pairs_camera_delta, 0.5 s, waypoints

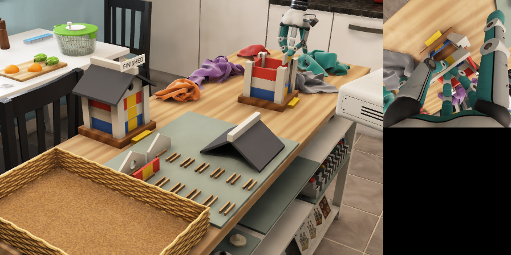R 354 -277 1656, -15 94 29, -87 -27 42, 4, tips 0 -9 146, 100 -33 140, 6 9 145, -6 8 146, -100 -32 140. Base. Camera 696, 1 -89 -45

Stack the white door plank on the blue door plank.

position x=+0 y=+9 z=+4 rotation rx=+0.0 ry=-0.1 rz=+0.2 grip=+12 thumb thumb_x=+0 thumb_y=+27 thumb_z=-21 index index_x=+0 index_y=+0 index_z=+0 middle middle_x=-14 middle_y=-20 middle_z=-17 ring ring_x=+13 ring_y=-23 ring_z=-19 little little_x=-1 little_y=+0 little_z=+0 | base forward=+0 left=+0 turn_left=+0.0
